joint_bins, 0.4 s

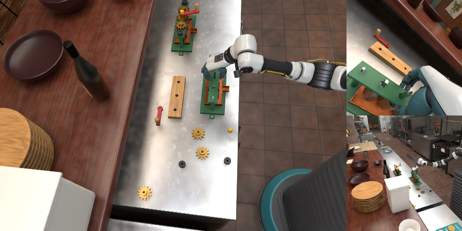R joints 25 40 85 32 -74 6, 536 -512 116, 0 -5 -100, 98 -19 1, 34, tips 15 20 125, 23 69 125, 6 70 125, -10 43 56, -22 42 51. Torso joints 410. Base. Camera 641 140 1078, 8 -45 -89, -99 4 -11

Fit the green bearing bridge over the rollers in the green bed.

127 127 127 127 130 127 51 128 128 128 128 128 128 128 128 128 128 128 128 128 128 128 128 128 128 128
